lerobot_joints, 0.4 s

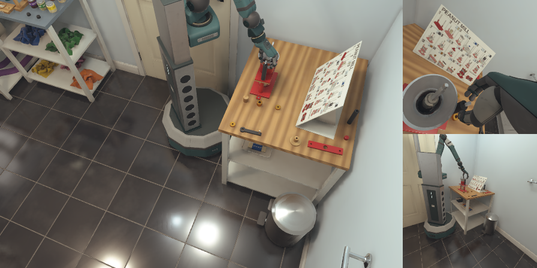R joints 66 10 137 -1 -2, 246 -377 995, -4 5 -100, 43 -90 -6, 33, tips 15 23 124, 24 71 125, 7 70 125. Torso joints 679. Base. Camera -406 -1247 2125, 16 49 -86, 92 -40 -6
{"j1.pos": 65.7, "j2.pos": 10.5, "j3.pos": 137.2, "j4.pos": -1.2, "j5.pos": -1.6, "grip.pos": 34, "thumb_x.pos": 14.7, "thumb_y.pos": 22.7, "thumb_z.pos": 124.0, "index_x.pos": 23.7, "index_y.pos": 70.5, "index_z.pos": 125.3, "middle_x.pos": 6.6, "middle_y.pos": 70.3, "middle_z.pos": 125.0, "t1.pos": 678.8, "forward.pos": 0.0, "left.pos": 0.0, "turn_left.pos": 0.0}

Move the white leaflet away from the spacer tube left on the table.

{"j1.pos": 65.7, "j2.pos": 8.4, "j3.pos": 136.8, "j4.pos": 1.3, "j5.pos": -1.6, "grip.pos": 34, "thumb_x.pos": 14.7, "thumb_y.pos": 22.8, "thumb_z.pos": 124.0, "index_x.pos": 23.7, "index_y.pos": 71.0, "index_z.pos": 125.2, "middle_x.pos": 6.6, "middle_y.pos": 70.2, "middle_z.pos": 125.0, "t1.pos": 678.8, "forward.pos": 0.0, "left.pos": 0.0, "turn_left.pos": 0.0}
